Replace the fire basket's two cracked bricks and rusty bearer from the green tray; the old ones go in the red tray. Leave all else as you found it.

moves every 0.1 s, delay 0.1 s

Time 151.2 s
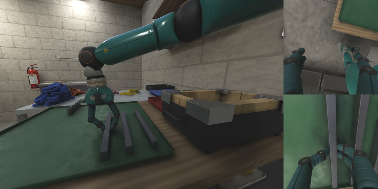C512 R466546330509600504596490527010t500491644i512518646m488518646e532467321 L396476232500600500590500543126t500575645i512426647m488426647e380445163 E474512

hold
R500504500t500523486i500481492m500480492
R500503500t500508496i500493498m500493498
R501502500t500499500i500501500m500501500
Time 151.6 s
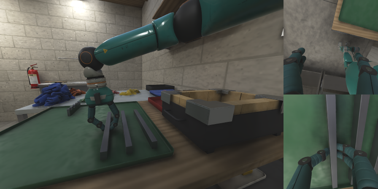C512 R466546330509599504596490527011t500491644i512518646m488518646e532467321 L396476232500600500590500543126t500575645i512426647m488426647e380445163 E474512

R501501500t500499500i500502500m500502500
R500500500t500498500i500504500m500504500
R500497500t500497500i500504500m500504500
R501484500
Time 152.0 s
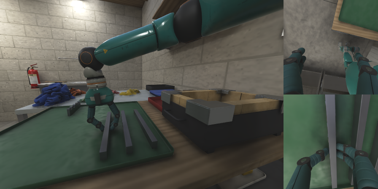C512 R466546330509600504596490527016t500488645i512521646m488521646e532467321 L396476232500600500590500543126t500575645i512426647m488426647e380445163 E474512

R501469500t500497499i500499500m500499500
R505457501500505502500t500494500i500497500m500497500e513472500
R513450502499511505500t500494501
R528449505499517507500t500495501i500499501
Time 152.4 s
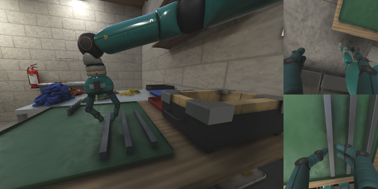C512 R467534330508600504597491524021t500483644i512522646m488522646e535460321 L396476232500600500590500543126t500575645i512426647m488426647e381444163 E474512

R541457506499520508500m500500501
R551465508499522509500
R556474509500523509500t500499500
R560482510501525510500
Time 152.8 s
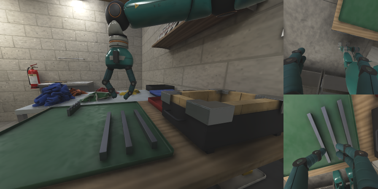C512 R483515332496600502600504495025t500479645i512521647m488521647e560449322 L396476232500600500590500543126t500575645i512426647m488426647e381445163 E474512

R561488510502526510500
R563492510503527510500e571496469
R562495509504527510500e567497462
R562497509506527509500
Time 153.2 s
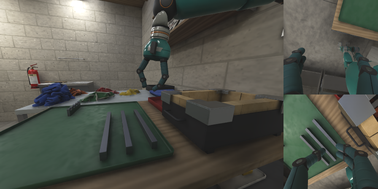C512 R510509337482598510588521457026t500478645i512521647m488521647e593446312 L396476232500600500590500543126t500575645i512426647m488426647e380445163 E474512

R563500509507526509500
R563502509507526508500
R562502510507525506500
R561504510508523505500
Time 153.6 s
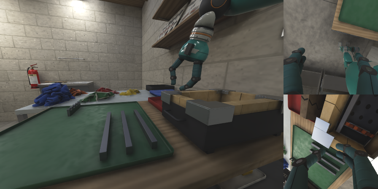C512 R538508342476593529560538429026t500478645i512521647m488521647e618448291 L396477232500600500590500543126t500575645i512426647m488426647e380445163 E474512

R561508509508522504500e526506452
R558515509507520503500e520506458
R550523510507517503500e511501470
R530533513504511501500e502499494
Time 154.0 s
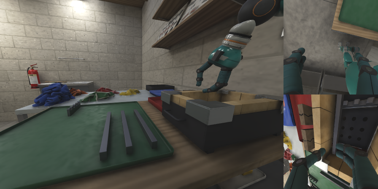C512 R564512346482587546531550419026t500478645i512521647m488521647e630450270 L396476232500600500590500543126t500575645i512426647m488426647e380445163 E474512

R509539516502505500500
R499533515
R498521510
R498510504
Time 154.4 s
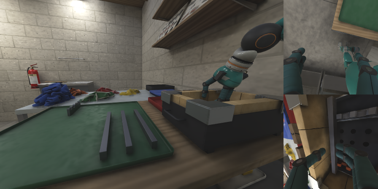C512 R572527353486585551521553418026t500478645i512521647m488521647e629449273 L396476232500600500590500543126t500575645i512426647m488426647e380444163 E474512

hold
R500500500
hold
R500501501
R499506502
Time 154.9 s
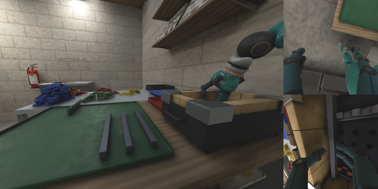C512 R572529354486584552521554418026t500478645i512521647m488521647e628449275 L396476232500600500590500543126t500575645i512426647m488426647e380445163 E474512

R499511504500499500500
R499512504
R499511503499500500500
R500509501497500499500
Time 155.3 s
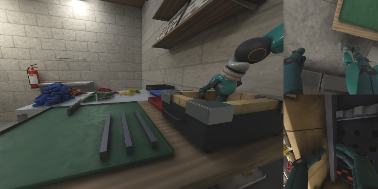C512 R571533355485584552522554419026t500478645i512521647m488521647e627450278 L396476232500600500590500543126t500575645i512426647m488426647e380444163 E474512

R500507501495500498500
R500505500492500497500
R500502499490500497500
hold
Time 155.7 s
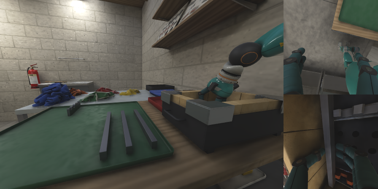C512 R571537356488589545523546415026t500478645i512521647m488521647e625450282 L396476232500600500590500543126t500575645i512426647m488426647e380445163 E474512

hold
R499502502498500500500
Rt500502500
hold
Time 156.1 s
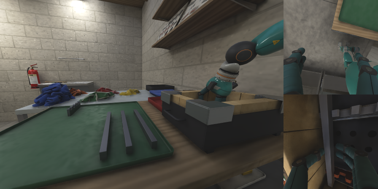C512 R571536355489591541524542413027t500477646i512521647m488521647e625450283 L396476232500600500590500543126t500575645i512426647m488426647e380445164 E474512

Ri500495500m500495500
Rt500501500m500494500
R499504502t500501499i500494499m500494499
Ri500494499m500494499
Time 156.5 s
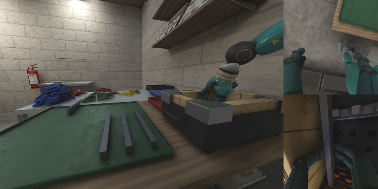C512 R571536355488591541524542413023t500477646i512517647m488517647e625450283 L396476232500600500590500543126t500575645i512426647m488426647e380445164 E474512

Rt500501499i500495500m500494500
Ri500496500
Ri500496500m500495500
Ri500495500m500500499
Rt500508497i500496498m500494497
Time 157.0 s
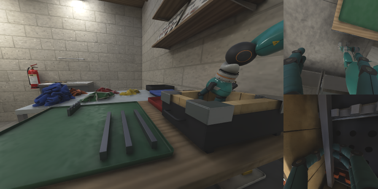C512 R571537355488591541524542413018t500476646i512511647m488511647e625451284 L396476232500600500590500543126t500575645i512426647m488426647e380445164 E474512

Rt500522491i500487493m500485493
Rt500533484i500478488m500476488
Rt500534482i500475486m500474486
Rt500532483
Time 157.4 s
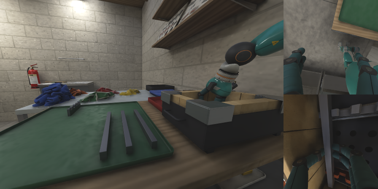C512 R571537355488591540524542412012t500480645i512510646m488510646e625451284 L396476232500600500590500543126t500575645i512426647m488426647e380445164 E474512

Ri500475486m500473486
hold
hold
R500498501
R500494501
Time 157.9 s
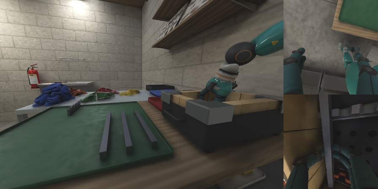C512 R571537355488591540524542412012t500481644i512510646m488510646e625451284 L396476232500600500590500543126t500575645i512426647m488426647e380445164 E474512

R500490500
R500486499
R500482497t500529484i500473485m500472484
R501477493
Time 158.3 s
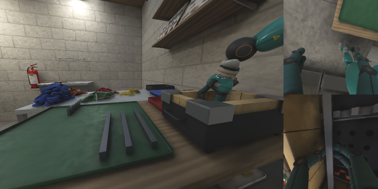C512 R571533354489591539524541412011t500483644i512511646m488511647e625450282 L396476232500600500590500543126t500575645i512426647m488426647e380444163 E474512

R503476487
R504475483
R504468484
R501460487t500528485m500471483e508502480
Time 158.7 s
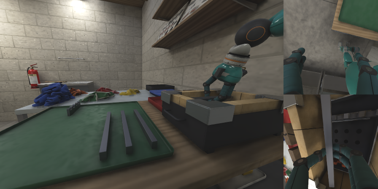C512 R573523349489591539524541412011t500483644i512511646m488511647e628449275 L396476232500600500590500543126t500575645i512426647m488426647e380444163 E474512

R492456490500497500500e505504490
R480459492499494500500
R462472493498490499500
R447487492497485498500
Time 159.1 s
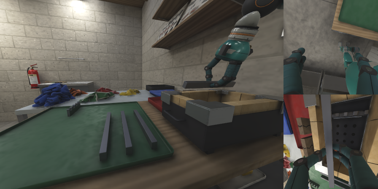C512 R567506344487592538529540413011t500483644i512511646m488511647e630450270 L396477232500600500590500543126t500575645i512426647m488426647e380445163 E474512

R440493491496483499500
R440496491496482499500
R440498491497480498500
R441498491497480497500
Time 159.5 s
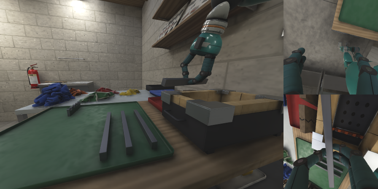C512 R541504340481594528553534422011t500483644i512511646m488511647e621447287 L396477232500600500590500543126t500575645i512426647m488426647e380445163 E474512

R441498491497479497500t500527486i500472484e458496541
R440498491497478497500e453494538
R440498491497477497500e450494534
R440498491497477497500
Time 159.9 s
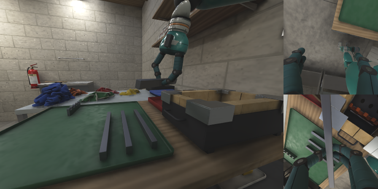C512 R515504336479596516577527443011t500483644i512510646m488511647e603445306 L396476232500600500590500543126t500575645i512426647m488426647e380444163 E474512

R441501491498477496500
R440503491498477496500
R441506491498478496500
R441509491499478496500m500470482e437505512
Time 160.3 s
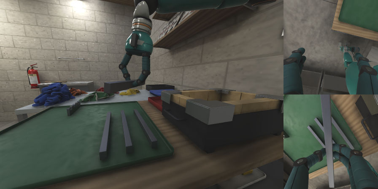C512 R488506332482598505594519473011t500483644i512510646m488510647e577445318 L396476232500600500590500543126t500575645i512426647m488426647e380444163 E474512

R443515491500479496500e437509507
R445520491501480497500e439515503
R452530492500482497500e444519499
R458537494501483497500
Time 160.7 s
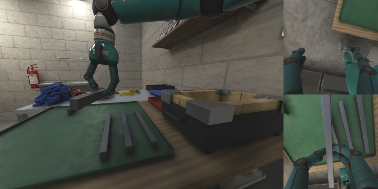C512 R463515327488599500599512504010t500483644i512510646m488510647e548450322 L396476232500600500590500543126t500575645i512426647m488426647e381445163 E474512

R470543496501485497500
R482543497501487498500
R492533499501491499500
R498521500501495500500
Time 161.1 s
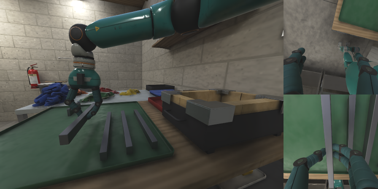C512 R451534325493600498596507526010t500482644i512510646m488510647e530462320 L396476232500600500590500543126t500575645i512426647m488426647e381444163 E474512

R500508501
hold
hold
hold
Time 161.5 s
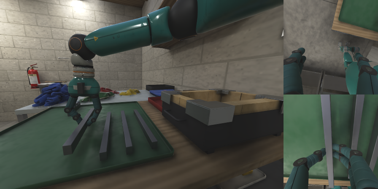C512 R451538326493600498596507528010t500482644i512510646m488510647e528465320 L396476232500600500590500543126t500575645i512426647m488426647e381445163 E474512

R501504500501501500500
R501510499502501501500
R501513499502500501500
R500512500502500501500t500527487
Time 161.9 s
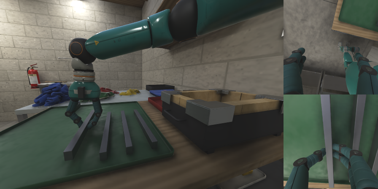C512 R451542326492600500596508528010t500482644i512510646m488510647e528467320 L396476232500600500590500543126t500575645i512426647m488426647e381445163 E474512

R500509499
R500506499
R501502500
R501501500
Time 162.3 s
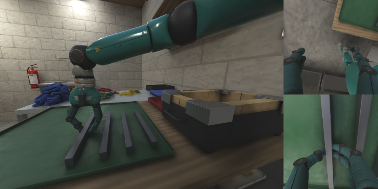C512 R451546326491600502596508528011t500482644i512510646m488510647e528469320 L396476232500600500590500543126t500575645i512426647m488426647e380445163 E474512

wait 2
R500503500t500515494i500486493m500484492
R500502500t500501500i500499500m500499500
Rt500498500i500501500m500501500
R500501500t500498500i500503500m500503500
R500500500t500497500i500504500m500503500
R500496500t500497500i500504500m500504500
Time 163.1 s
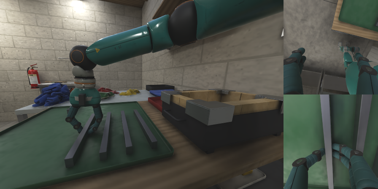C512 R451546326492600501596508528016t500479645i512512646m488512647e528469320 L396477232500600500590500543126t500575645i512426647m488426647e380445163 E474512

R500484500i500504500
R501470500t500499500i500506500m500507500
R505457500t500502500
R511449501i500504501
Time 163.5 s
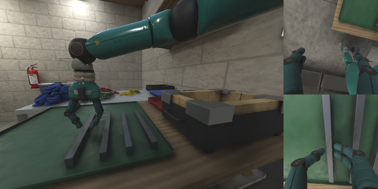C512 R451539326491600502596508528023t500476645i512517646m488516647e529465320 L396476232500600500590500543126t500575645i512426647m488426647e380445163 E474512

R524450503t500502501e526468503
R536454505499501500500i500501500
R547463506
R555471507499500500500
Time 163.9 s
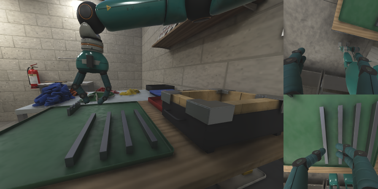C512 R461517327491600502596508527025t500478646i512520647m488520647e541452322 L396476232500600500590500543126t500575645i512426647m488426647e380444164 E474512

R559480507498500500500i500501500
R560486507
R562491508499500500500e559496490
R561494508e558496485
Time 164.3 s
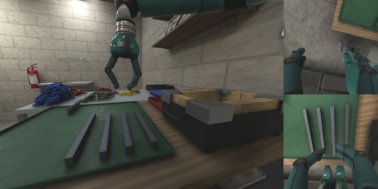C512 R487507330490600500596509527025t500478646i512521647m488520647e567447321 L396476232500600500590500543126t500575645i512426647m488426647e380444163 E474512

R562497508499500500500e558498481
R562500507498500500500e554501477
R563500508
R562500508499500500500
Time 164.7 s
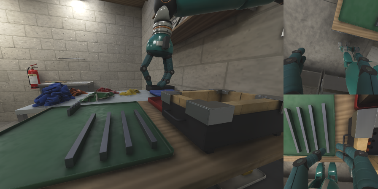C512 R515506333489599499596511527025t500478646i512521647m488520647e593447313 L396477232500600500590500543126t500575645i512426647m488426647e381445163 E474512

R562503507499500500500
R562504508499500500500
R561507508499500500500
R556513507
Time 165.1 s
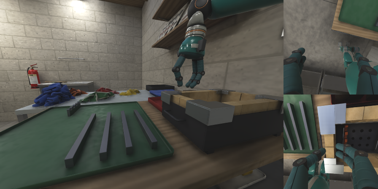C512 R542507337488599498596512526025t500478646i512521647m488520647e612448298 L396477232500600500590500543126t500575645i512426647m488426647e381445163 E474512

R534527504
R510538500
R497533499
R495523499
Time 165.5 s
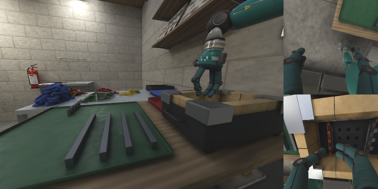C512 R557518339488599497596513526025t500478646i512521647m488520647e619450291 L396477232500600500590500543126t500575645i512426647m488426647e380445163 E474512

R497511499
R499503499
hold
hold
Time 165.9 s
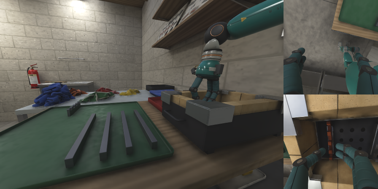C512 R556525338488599497596512526025t500478646i512521647m488520647e618451292 L396477232500600500590500543126t500575645i512426647m488426647e381445163 E474512

R498506500t500501500i500499500m500499500
R496514500i500498500
R494520499
R494522499500500501500
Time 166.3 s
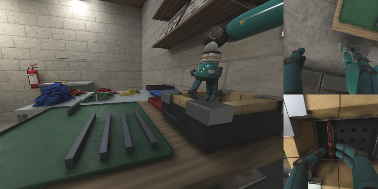C512 R555528338488599497596512526024t500479646i512520647m488520647e618451294 L396477232500600500590500543126t500575645i512426647m488426647e381445163 E474512

R496520500
R499514500
R500511500
R500509500
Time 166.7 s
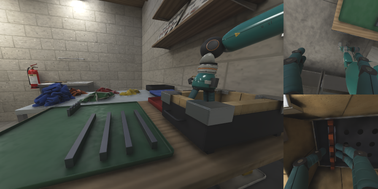C512 R554536338487599497596513526023t500479646i512519647m488520647e616453296 L396477232500600500590500543126t500575645i512426647m488426647e381445163 E474512

R500505500
R500502500
hold
hold
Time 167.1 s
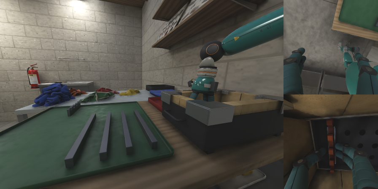C512 R554538338487599497596513526023t500479646i512519647m488520647e616454297 L396477232500600500590500543126t500575645i512426647m488426647e381445163 E474512

Rt500505500i500496500m500495500
Ri500495500m500494500
Rt500506500i500495500m500494500
Rt500506500i500495500m500494500
Rt500505500i500495500m500494500
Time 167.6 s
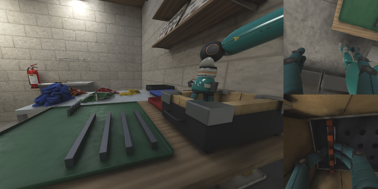C512 R554538338487599497596513526013t500484646i512515647m488515647e616454297 L396477232500600500590500543126t500575645i512426647m488426647e381445163 E474512

Rt500506500i500495500m500499500
Rt500507497i500495498m500493497
Rt500520489i500485493m500483492
Rt500530480i500476487m500474486
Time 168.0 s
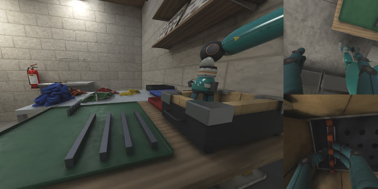C512 R554538338487599497596513526007t500488646i512512647m488513647e616454297 L396477232500600500590500543126t500575645i512426647m488426647e381445163 E474512

Rt500532478i500474485m500472484
Rt500531479i500473485m500471484
Rt500530480m500471485
Ri500474486
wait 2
R499494500
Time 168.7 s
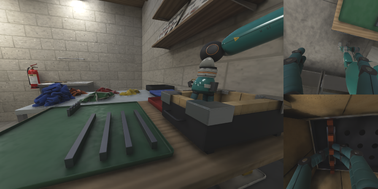C512 R554539338488599497596513526004t500490644i512511646m488512647e616454297 L396477232500600500590500543126t500575645i512426647m488426647e380445163 E474512

R500488500
R502479501
R504471501
R507463502
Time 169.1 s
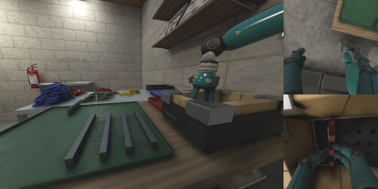C512 R554532338487599497596513527003t500491644i512511646m488512647e617453295 L396477232500600500590500543126t500575645i512426647m488426647e380445163 E474512

R508459502t500528482m500470483
R506455502
R503455501
R502466501
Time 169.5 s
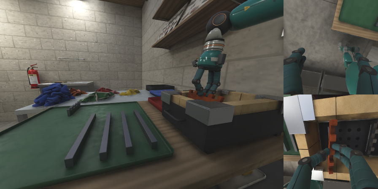C512 R557514339487599497596513526003t500492643i512511646m488513647e619450291 L396477232500600500590500543126t500575645i512426647m488426647e380445163 E474512

R501480500
R500490500
hold
hold
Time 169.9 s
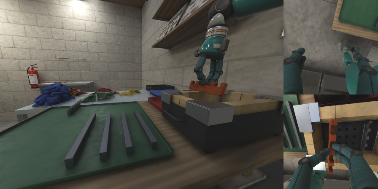C512 R558506339487599497596513526003t500492643i512511646m488513647e620448290 L396477232500600500590500543126t500575645i512426647m488426647e380445163 E474512

Rt500527483i500473485m500469482
hold
R502499499500501500500 B500500502
R504499498 B500500504
R506499498500501500500 B500500506
R508499497500502500500 B500500508
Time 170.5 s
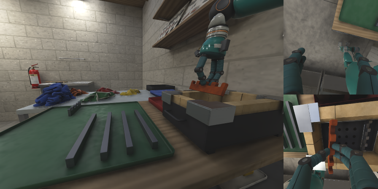C512 R558506339487599497596513526003t500492643i512511646m488513647e620448289 L396477232500600500590500543126t500575645i512426647m488426647e380445163 E474512

R510498496500502500500 B501500510
R512498495500502500500 B501500512
R514499494500503500500 B500500514
R515499493499504500500 B500500516
